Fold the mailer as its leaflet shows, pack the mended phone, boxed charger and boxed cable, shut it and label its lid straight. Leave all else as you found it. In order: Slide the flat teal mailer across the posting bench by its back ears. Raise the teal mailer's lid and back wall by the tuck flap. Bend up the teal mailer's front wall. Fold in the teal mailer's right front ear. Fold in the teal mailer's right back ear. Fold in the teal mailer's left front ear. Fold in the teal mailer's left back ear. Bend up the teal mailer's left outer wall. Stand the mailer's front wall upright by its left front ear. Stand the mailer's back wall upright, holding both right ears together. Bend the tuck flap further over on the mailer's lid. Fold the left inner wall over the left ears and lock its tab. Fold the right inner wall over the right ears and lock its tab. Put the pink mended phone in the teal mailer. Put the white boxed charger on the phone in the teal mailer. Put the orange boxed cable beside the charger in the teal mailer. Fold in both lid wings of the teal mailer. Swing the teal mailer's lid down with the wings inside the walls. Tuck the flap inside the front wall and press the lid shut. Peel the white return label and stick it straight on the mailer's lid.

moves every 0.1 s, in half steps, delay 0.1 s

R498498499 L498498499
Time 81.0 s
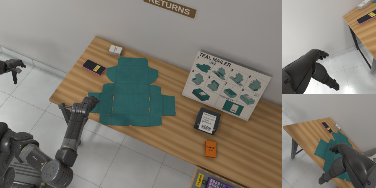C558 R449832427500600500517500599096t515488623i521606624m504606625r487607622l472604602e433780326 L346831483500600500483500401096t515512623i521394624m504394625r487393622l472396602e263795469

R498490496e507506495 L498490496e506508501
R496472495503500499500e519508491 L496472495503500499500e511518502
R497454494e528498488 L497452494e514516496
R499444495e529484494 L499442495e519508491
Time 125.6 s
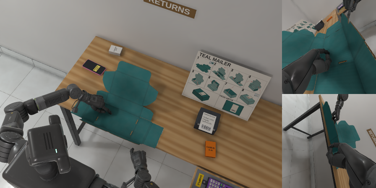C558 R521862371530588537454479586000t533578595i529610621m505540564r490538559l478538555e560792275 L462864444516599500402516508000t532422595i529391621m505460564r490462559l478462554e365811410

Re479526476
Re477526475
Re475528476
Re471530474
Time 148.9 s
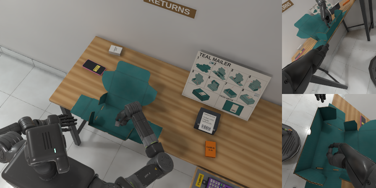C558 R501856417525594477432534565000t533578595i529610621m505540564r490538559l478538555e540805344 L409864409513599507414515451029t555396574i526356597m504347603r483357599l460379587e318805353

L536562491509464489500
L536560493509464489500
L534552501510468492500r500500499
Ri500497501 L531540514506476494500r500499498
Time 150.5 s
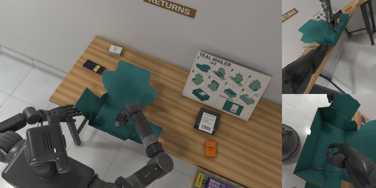C558 R501856417525594477432534565000t533578595i529609621m505540564r490538559l478538555e540805344 L416858423522597509411524462029t556396574i526357597m504347603r483358601l460378585e322810363

L532476521503536490500
L543482518503536488500m501497497
L556486514501538487500
L541494510501532487500m502497497
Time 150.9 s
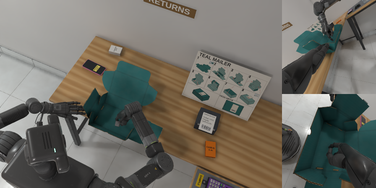C558 R501856417525594477432534565000t533578595i529610621m505540564r490538559l478538555e540805344 L422854427530595505406530486030t556396574i528357597m503347602r483358601l460378585e324805376

L481512505500514488500m502497497
Ri500497502 L427526490500496488500m502497496
L410530459501490487500
Ri499498501 L436516435497492485500m501500499
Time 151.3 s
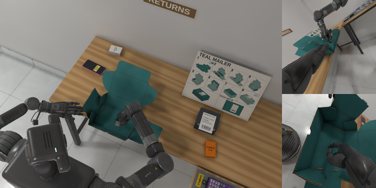C558 R501856417525594477432534565000t533578595i529609622m505540564r490538559l478538555e540805344 L417856426538592502408539493031t556396574i526357597m505344600r483358601l460378585e325808374

L487496427484498484500m500499498
Ri500499500 L533478431475504483500m499500499
Ri501498501 L561468436468510484500m499499498
L573466438465512484500m499499498
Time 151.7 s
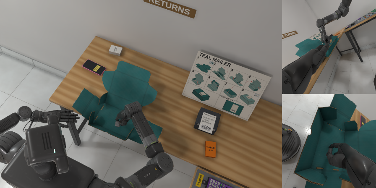C558 R501856416525594477432534565000t533578595i528610621m505540564r490538559l478538555e540805344 L416855412549587493413548488030t556396574i526357597m505347603r483358601l460378585e321808361

L579468444465510484500m500499498e525526521
L584478459471508486500m500499498e536536526
L597494485483506490500m500498497
L590506504
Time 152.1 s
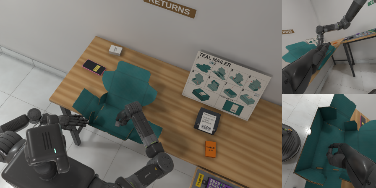C558 R501856417525594477432534565000t533578595i529610622m505540564r490538559l478538555e540805344 L433849401557577471418554483028t556396574i526357597m504349605r483358601l460378585e326813365

Ri501498500 L558506508498500499500m500497496
hold
Ri500499500
Ri500498500
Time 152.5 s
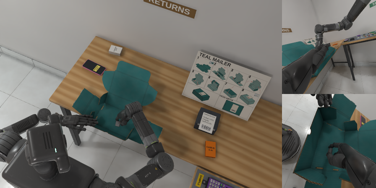C558 R501856417525594477432534565000t533578595i529610621m505540564r490538559l478538555e540805344 L442850402557576469418555483028t556396574i526357597m504349606r483358601l460378585e334820370

hold
Ri500498501
Ri500497501 L502506501
L501522503
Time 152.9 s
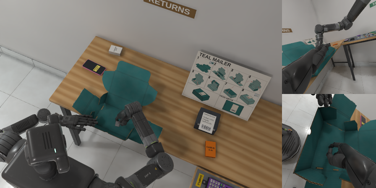C558 R501856417525594477432534565000t533578595i529610621m505540564r490538559l478538555e540805344 L442850402557576470418555483028t556396574i526357597m504349606r483358601l460378585e334820370

Ri500497501 L501536503
Ri500498502 L502536501499502502500
L503530502498500503500
Ri500497502 L508520510500496504500
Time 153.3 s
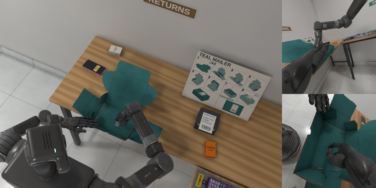C558 R501856417525594477432534565000t533578595i529610621m505540564r490538559l478538555e540805344 L442857402557576469418554483028t556396574i526357597m504349606r483358601l460377585e336822368

L513512517500492504500
Ri500498501 L523508525499488506500l498502502
L528510531498484508500l497502503
L532512533496482507500
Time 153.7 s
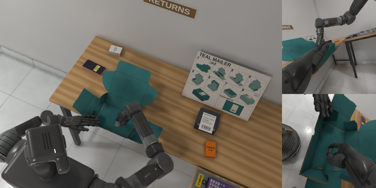C558 R501856416525594477432534565000t533578595i529610622m505540564r490538559l478538555e540805344 L445858406557578474418553479028t556396574i526357597m504349606r483358601l462374581e338823369

R505512496i500497500 L528512528497484505500l497504505
R502508497495500497500 L517510515l498507508
R500498500497500498500i501498500 L507508504l498507508
R500480500498500499500 Lr499497496l498507507
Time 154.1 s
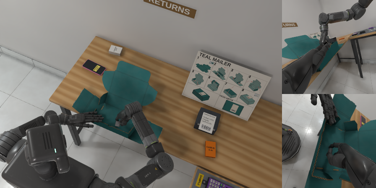C558 R501856417525594477432534565000t533578595i528610621m505540564r490538559l478538555e540805344 L449859411558579479419552472028t556396574i526357597m504349606r483358601l460375582e340825371

R499454502i501498501
R499422502i500501500 Ll498506506
R499402502499500502500
R502396501 Ll499505506
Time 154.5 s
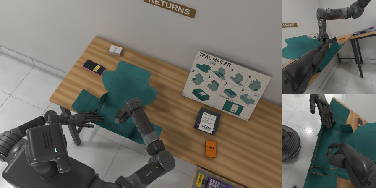C558 R501845417525594477432534565000t533578595i529609622m505540564r490538559l478538555e541802346 L450859411558579480419552472028t556396574i526357597m504349606r482358601l460377584e341825371

R505410499500500507500
R512440500503502515500
R518470501506504525500
R523494500507504532500 Ll499506507
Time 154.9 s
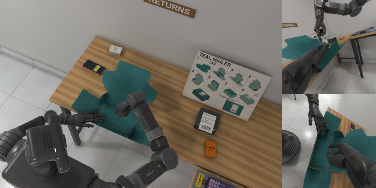C558 R502830417518596478430528566000t533578595i529609622m505540564r490538559l478538555e544796347 L449859411558579480419552472028t556396574i526357597m504349606r482358601l460376584e341825371

R526506499509504536500
R525510501509504536500
R525510501509506536500 Ll499506506
R525508501509506536500 Ll499505506
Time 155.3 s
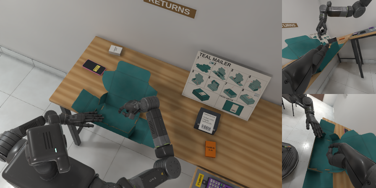C558 R505831417494598484428507569000t533578595i529609622m505540564r490538559l478538555e547801340 L450859411558579480419552472028t556396574i526357597m504349606r482358601l460376584e341825371

R522508499510504531500 Ll499506506
R512504500506502517500
Ll500507508
hold
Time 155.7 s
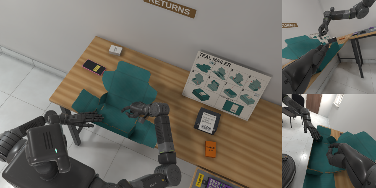C558 R508832417476597489430491571000t533578595i529609622m505540564r490538559l478538555e548805333 L450859411558579480419552472028t556396574i526357597m504349606r482358601l460377585e341825371

hold
Ll499506507
Ll499506506
Rt500501500i500502499 Ll499507506
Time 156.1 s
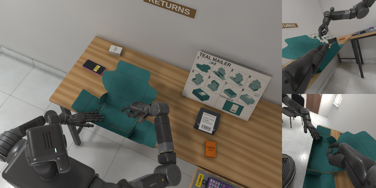C558 R508832418476597489430491571000t533578595i529609622m505540564r490538559l478538555e548805334 L450858411558579480419552472028t556396574i526357597m504349606r482358601l460376584e341825371

Rt508504499i499509496m500498512r500498503 Ll499507507
Rt517511495i499519490m500513545r499499526l500497509 Ll498506506
Rt521518488i498528480m499563561r496533558l495512540 Ll498506505
Rt515521481i498522483m499609530r493591547l484556547 Ll498506504
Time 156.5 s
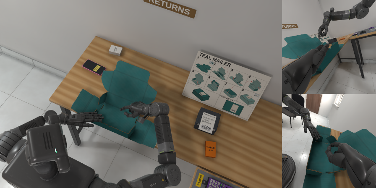C558 R508832417476597489430491571000t545584593i528623615m505541594r490534574l478535560e548805334 L450858411558579481420553473028t556396574i526357597m504349606r482358601l461378587e340825371

R502500501t507516483m499596499r493603514l478582523 Ll497505503
Ri499506493m500551480r496572486l483570495 Ll497504502
Rt498505495i500504495m500514488l496536482
Rt499502499m500508492r500509492l503509493 Ll498503502
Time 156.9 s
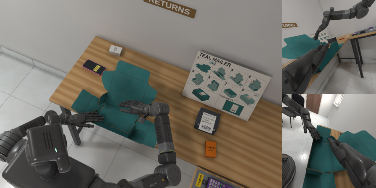C558 R508832418476597489430491571025t556603575i527641599m504646610r483637605l458614593e548805334 L450859411558579480419552472028t556396574i526357597m504349606r482358601l460378585e341825371

Rm500507493r499507493l502506494 Ll498502502
R503504499501500505500
R512520500503502518500t501499500 Ll499501502
R519534499506504529500l500501499 Lr500497496l499505506
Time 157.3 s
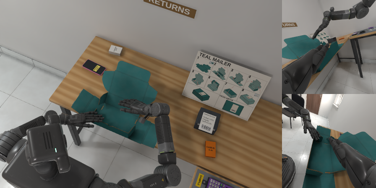C558 R509832418474596490430489571029t555604574i527644596m504653602r482645598l460622586e548806333 L450859411557579479419551472028t556396574i526357597m504349606r482357601l459376583e341825371

R523542500509506536500t500499500 Lr500497495
R523542500509506536500t500501500 Lr500497495l500507507
R523542500510504534500 Lr500497495l499505505
R521542500510504534500 Lr500500499
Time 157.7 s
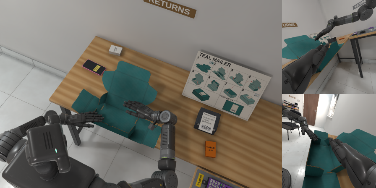C558 R512840418452587496438469572030t556604574i527644596m504653602r482645597l460623585e545812329 L450859411558579479419552472028t556396574i526357597m504349606r483357600l460377584e341825371

R521544500509504536500 Ll499503504
R518538501508504530500
R511520502504502516500 Lr499497496
R503506499 Ll500506507
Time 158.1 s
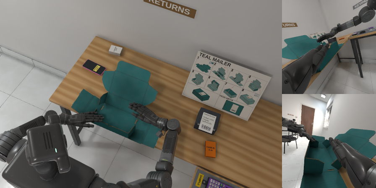C558 R516848418434575503449451571029t555604574i527644596m504653602r482645597l460623585e539817329 L450859411558579479419552472028t556396574i526357597m504349606r483359602l460376584e341825371

Lr499496495
Lr500496494l500507507
hold
Lr500497496l499506507
Ll499507507
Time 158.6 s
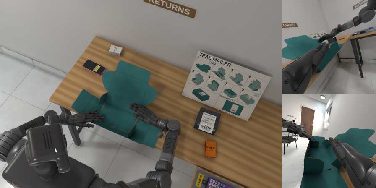C558 R516848418433574503449451571029t555604574i527644596m504653602r482645597l460623585e539818330 L450859411558579480419552472028t556396574i526357597m504349606r483358601l461378585e341825371

R500506500 Ll499506507
R502522501
R502534501
R502536501498500499500 Ll499506506
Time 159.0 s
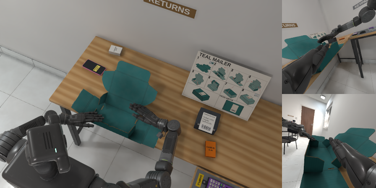C558 R516850418433574503449451571029t555604574i527644596m504653602r482645597l460623585e538818330 L450859411558579480419552472028t556396574i526357597m504349606r483358601l460377585e341825371

R499528497499500497500 Ll499507507
R496522491504498493500
R492522479510496492500 Ll498506506
R486524469518494489500l500497503e505518459
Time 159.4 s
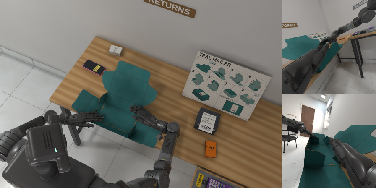C558 R516855418435576504448451570029t555604574i527644596m504653602r482645597l460625582e537819331 L450859411558579480419552472028t556396574i526357597m504349606r483358601l460377586e341825371

R483528465523492488500
R487532471526490487500
R491532483523492488500l499495506 Ll499506506
R496528495518494489500l499495507
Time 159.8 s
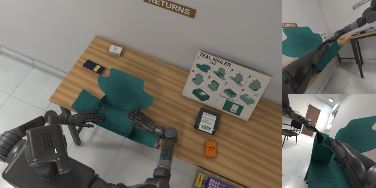C558 R513859413440579514441445558029t555604574i527644596m504653602r482645597l461625582e537823323 L450859411558579480419552472028t556396574i526357597m504349606r483358601l459377585e341825371

R499524502512496491500l498494507 Ll500506505
R501522503508498493500l498495506
R501520503503498495500l497494507 L499506497l500505505
R502518501l497494506 L501498498494500499500l500506506
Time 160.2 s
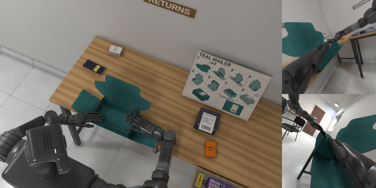C558 R513863413445580524435441548029t555604574i527644596m504653602r482645597l461625583e536824321 L450859411558579480419552472028t556396574i526357597m504349606r483358601l460378585e341825371

Rt500499502 L504480498497498498500
Rl498493507 L505448491502498497500l501506506e479478513
L515420497511496497500l501503503e476470525
Rt500498503l497494506 L535410520523492497500l501496497e497482537
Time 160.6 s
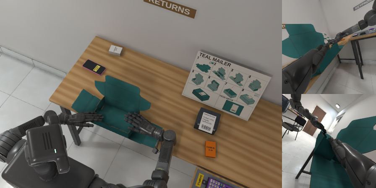C558 R513863413446580525434441547028t555605573i527644596m504653602r482645597l461624584e535824322 L450854410559578480420553472028t556396574i526357597m504349606r483358601l460384591e339823372

L555412541533488496500l500494495e525502540
Rt501498503l498494507 L565416552535486495500l500494495e546518536
Rl498494507 L567416553535488495500l500497496e562528529
Rt501498503 L565418552535488495500e574534524
